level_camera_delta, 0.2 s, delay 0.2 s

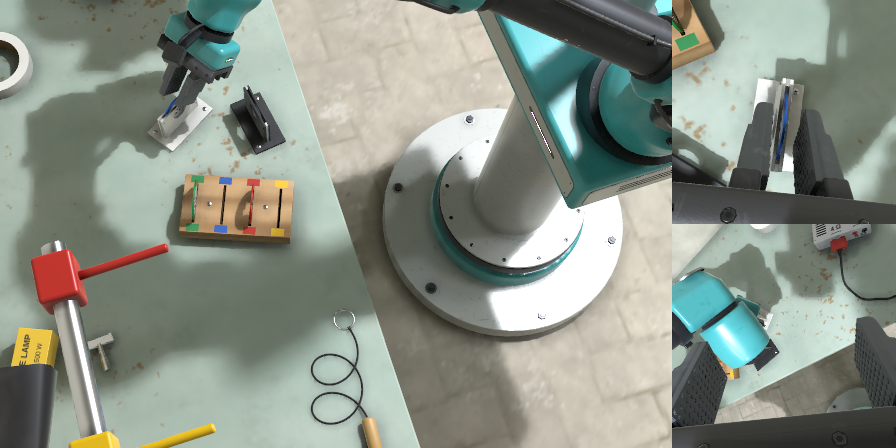R -48 941 911, -69 68 -25, 3 37 93, 94. L -178 1207 667, -42 75 -52, -79 -2 62, 19. Camera 1287, 3 93 36, 100 -4 0

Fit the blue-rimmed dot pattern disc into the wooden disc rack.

L500500500500500500481
